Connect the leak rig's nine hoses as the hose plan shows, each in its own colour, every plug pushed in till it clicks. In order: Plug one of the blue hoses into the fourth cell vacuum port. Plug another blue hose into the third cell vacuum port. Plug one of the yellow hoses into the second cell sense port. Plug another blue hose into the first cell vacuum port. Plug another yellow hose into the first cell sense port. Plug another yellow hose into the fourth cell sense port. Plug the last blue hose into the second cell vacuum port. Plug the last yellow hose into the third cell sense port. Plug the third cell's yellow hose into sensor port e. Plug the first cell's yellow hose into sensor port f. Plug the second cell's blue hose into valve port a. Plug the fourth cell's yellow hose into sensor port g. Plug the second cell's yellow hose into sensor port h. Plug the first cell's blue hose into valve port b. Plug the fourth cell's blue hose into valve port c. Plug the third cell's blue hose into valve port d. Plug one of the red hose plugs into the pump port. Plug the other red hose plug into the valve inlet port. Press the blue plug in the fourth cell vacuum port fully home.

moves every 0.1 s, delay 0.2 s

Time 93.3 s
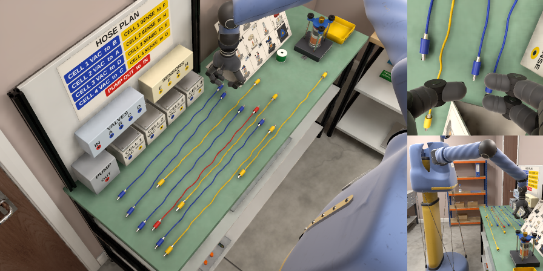C556 R524810522500600500409500542020t500478658i515521660m485521660e615665507

hold
hold
hold
R498512494500492500500
R495527490500485500500
R495533489500485500500
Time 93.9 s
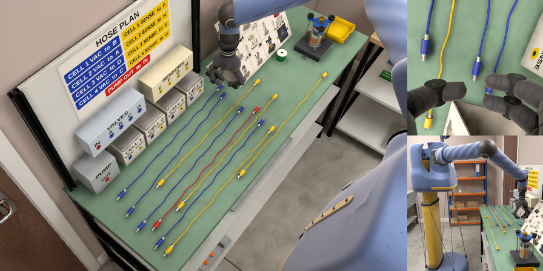C556 R524809522500600500409500542020t500478658i515521660m485521660e616665507

R496528492501488500500e492528499
R499522495501493500500
R501516497
R503508496500502501500
R505502495500504501500
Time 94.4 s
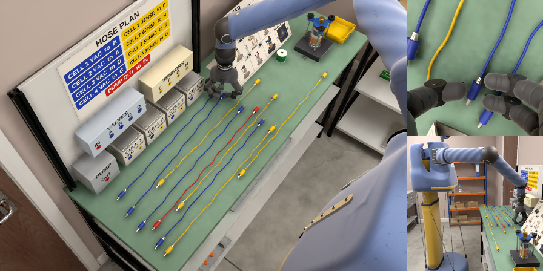C556 R522825518501600500402501521020t500478658i515520660m485521660e610676507

R504501496
R501504498
hold
Ri500501501
Rm500501501
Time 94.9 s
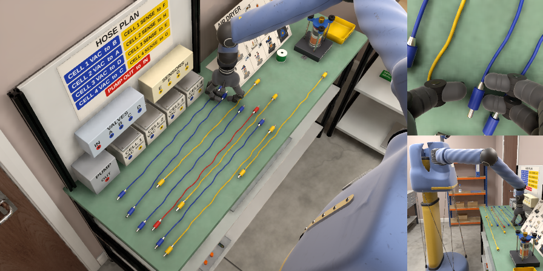C556 R523828517500600500403500524020t500477658i515520659m485520659e612678507

Rt500500501
hold
R499502500
R497501502i500502502
Rt500500502m500502502
hold
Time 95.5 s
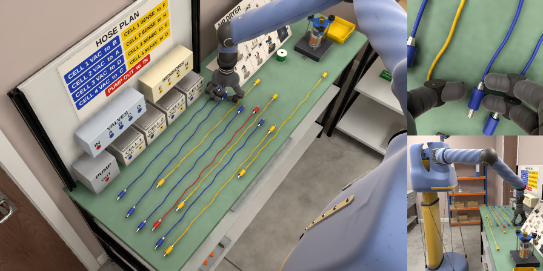C556 R523828517500600500403500524020t500477658i515520659m485520659e612678507

hold
Rt500504501i500497501m500497501
Rt500505500i500495500m500495500
hold
Rt500504500i500494500m500494500
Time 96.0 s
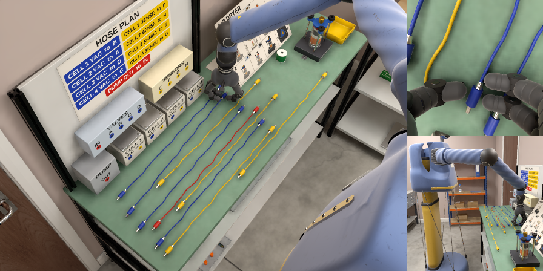C556 R522828518500600500403500524020t500478659i515520660m485520660e611678507

Rt500503500i500495500m500495500
Rt500503500i500495500m500495500
Rt500498500i500495500m500499500
Rt500501499i500498499m500498499
Rt500503498i500497498m500496498
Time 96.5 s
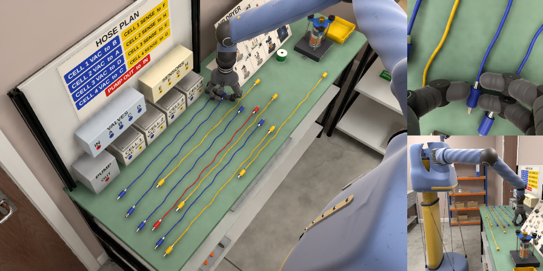C556 R522828518499600500403499524009t500482659i515515660m485515660e611678507

Rt500506497i500496497m500495497
R502500498t500507497i500495498
R501489498500499499500m500495498
R500477497500495499500
R497469493500485500500e499479501
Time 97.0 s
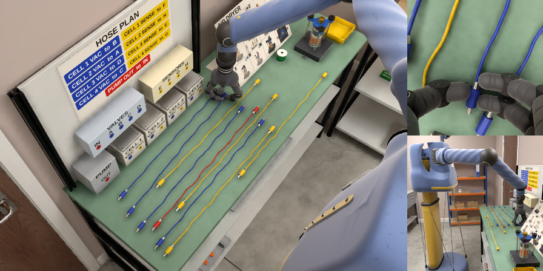C556 R522828518499600500403499524007t500483658i515513659m485513659e611678507

R494469488500476500500t500505498
R492474486500471500500t500504498i500496498m500496498
R490481484500470499500t500505498m500495498
R490488481500470499500i500495498e488496498
R488491480500470500500e492501499
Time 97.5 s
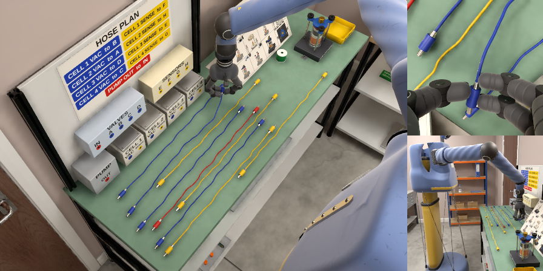C556 R520815514499600500400499492007t500483658i515513660m485513660e612668507

R489496479500470500500m500494498e488502498
R487499479500470499500t500506497e481498497
R482503479500471499500e473498495
R477507480500473500500e470501494
R474513488500483500500
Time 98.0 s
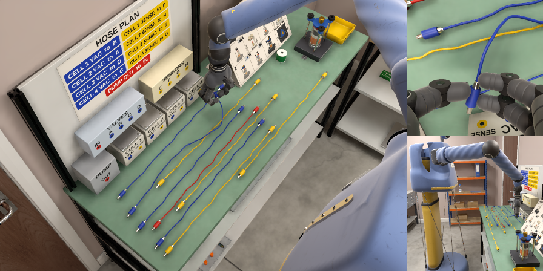C556 R514812504500600500421500439007t500483658i515513660m485513660e605665506

R475518497500493500500
R481517504
R487512506
R494506503
R498500500
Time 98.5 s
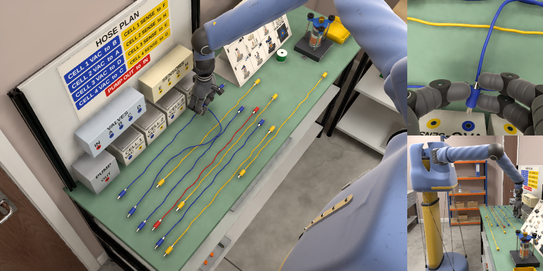C556 R501819500501600500440500420007t500483658i515513660m485513660e590669502

hold
hold
hold
R498499502501495500500t500509495i500493496m500493496
R496498506501491500500i500492496m500492496
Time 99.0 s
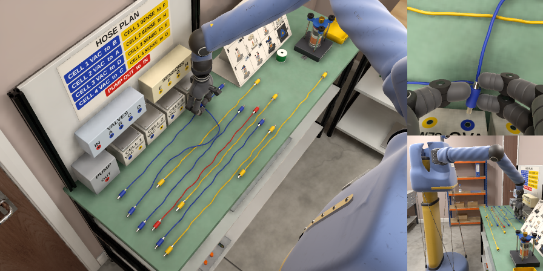C556 R499821501500600500440500420007t500483658i515513660m485513660e588670502

R495498507500491500500
R494498507500491500500e498509499
R495498504t500506497i500495497m500494497e501515500
R496498503e500514500
R495497503e496508499
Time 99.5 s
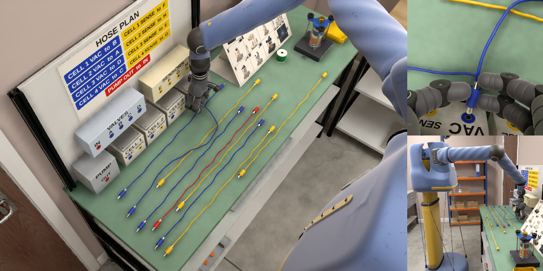C556 R497821505500600500451500413006t500484658i515512660m485513660e587671501

R497500501
hold
R498498500t500507496i500494497
Rt500508496i500493497m500492496
Rt500509495i500492496
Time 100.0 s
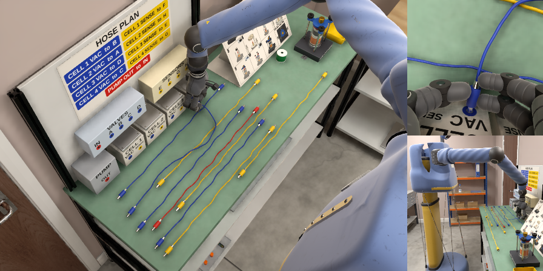C556 R496821506500600500452500412007t500483658i515513660m485513660e587674501

Rt500511494i500491495m500490495
R497497501500500499500t500516490i500487492m500486492
R496497502499500498500t500517490i500486492m500485492
R494497502
R493498503
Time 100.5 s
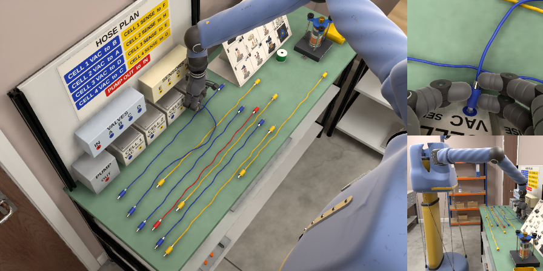C556 R496821506501600500452500412006t500484658i515512660m485513660e586674501

R493497504
R493497504
R493497504
hold
hold
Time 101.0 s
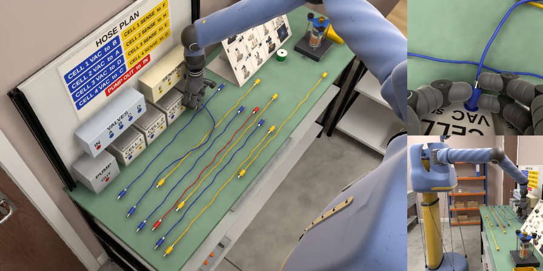C556 R494821508502600499452500412005t500485658i515512660m485513660e584675500

hold
R498497500t500515491i500487493m500486492
R499497499499498499500t500507496i500495497m500494496
R499498499t500498500i500504500m500503499
R500496498t500495501i500507501m500506500
